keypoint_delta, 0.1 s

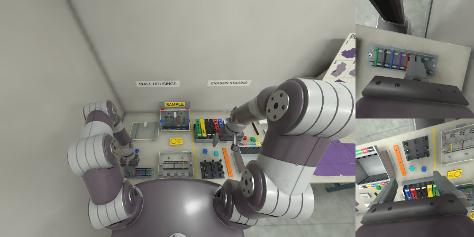R 238 591 304, 0 100 0, -100 0 0, 94. L -275 816 229, 1 91 -42, -100 0 -3, 3. Base. Head 0 52. Camera 846, 0 78 62, 100 0 0

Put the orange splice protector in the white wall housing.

R500500500500500499500500499 L500500500505500501496500501 B500500500
